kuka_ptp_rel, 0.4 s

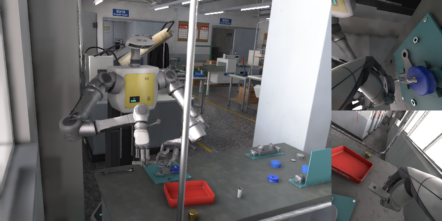R joints 41 51 -50 126 28 -105 93, 599 -252 128, 0 0 -100, 87 -49 0, 17, tips 15 32 134, 26 65 135, 7 65 136, -11 46 60. L joints 42 18 -38 96 91 -74 -113, 560 -116 74, 29 -71 -65, 91 42 -4, 31, tips 13 -17 134, 16 -81 135, 7 -49 68, -11 -46 60. Torso joints 774. Camera 1575 -855 678, -78 57 -25, 58 81 4

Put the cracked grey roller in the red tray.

R: GRIP(2.0)
L: PTP_REL {A1 2.69, A2 -2.14, A3 1.47, A4 -7.01, A5 -5.69, A6 6.22, A7 3.58}
L: GRIP(16.4)
L: SET_thumb({thumb_x 0.0, thumb_y 0.1, thumb_z 0.0})
